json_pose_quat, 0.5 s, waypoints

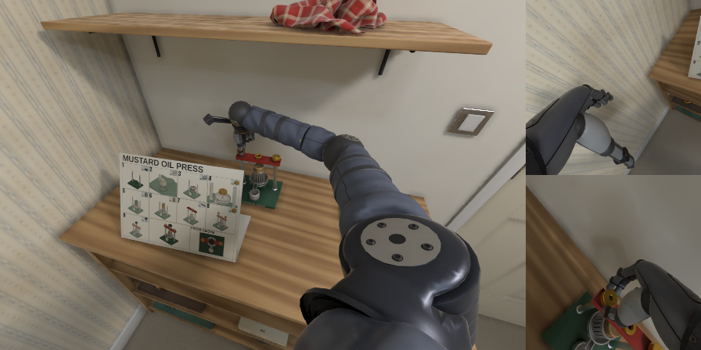R 642 -515 194, 0 1 -100, 70 -71 0, 24, tips 14 27 125, 24 66 125, 6 65 125, -9 41 57, -21 41 52. L 555 253 428, 0 0 -100, -100 0 0, 96, tips 15 12 123, 21 -106 124, 4 -106 125, -13 -107 122, -28 -104 102. Base. Head -47 41. Camera 106 -62 669, 51 -55 -66, -73 -68 0
{"right": {"position": [0.642, -0.515, 0.194], "rotation": [0.003, -0.925, -0.380, -0.003], "gripper": 0.024, "thumb": [0.014, 0.027, 0.125], "index": [0.024, 0.066, 0.125], "middle": [0.006, 0.065, 0.125], "ring": [-0.009, 0.041, 0.057], "little": [-0.021, 0.041, 0.052]}, "left": {"position": [0.555, 0.253, 0.428], "rotation": [0.000, -0.707, 0.707, -0.001], "gripper": 0.096, "thumb": [0.015, 0.012, 0.123], "index": [0.021, -0.106, 0.124], "middle": [0.004, -0.106, 0.125], "ring": [-0.013, -0.107, 0.122], "little": [-0.028, -0.104, 0.102]}, "base": [0.000, 0.000, 0.000], "head": [-0.821, 0.716]}

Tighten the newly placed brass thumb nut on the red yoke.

{"right": {"position": [0.644, -0.515, 0.194], "rotation": [0.002, -0.997, 0.080, 0.003], "gripper": 0.009, "thumb": [0.020, 0.052, 0.116], "index": [0.022, 0.056, 0.122], "middle": [0.006, 0.056, 0.122], "ring": [-0.010, 0.043, 0.056]}, "left": {"position": [0.556, 0.253, 0.428]}, "head": [-0.819, 0.715]}
